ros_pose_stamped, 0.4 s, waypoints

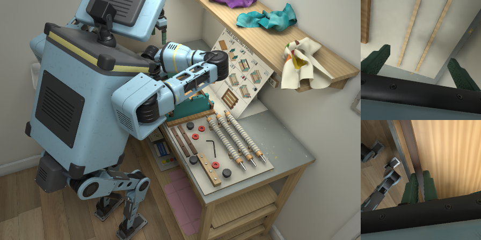R 352 -36 88, 12 -8 -99, 89 -43 14, 11. L 624 216 171, 0 0 -100, 29 96 0, 110. Base. Camera -424 -801 992, 55 44 -71, 65 -76 3
right_pose: {position: {x: 0.3524, y: -0.0358, z: 0.0876}, orientation: {x: 0.844, y: 0.531, z: 0.028, w: 0.066}}
right_gripper: {position: 0.0115}
left_pose: {position: {x: 0.6239, y: 0.2160, z: 0.1711}, orientation: {x: 0.149, y: 0.989, z: 0.000, w: 0.000}}
left_gripper: {position: 0.1097}
base: {forward: 0.0000, left: 0.0000, turn_left: 0.000}

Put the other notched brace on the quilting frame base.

right_pose: {position: {x: 0.3518, y: -0.0376, z: 0.0833}, orientation: {x: 0.844, y: 0.531, z: 0.035, w: 0.064}}
right_gripper: {position: 0.0085}
left_pose: {position: {x: 0.6239, y: 0.2158, z: 0.1712}, orientation: {x: 0.149, y: 0.989, z: 0.000, w: 0.000}}
base: {forward: -0.0001, left: 0.0002, turn_left: 0.000}
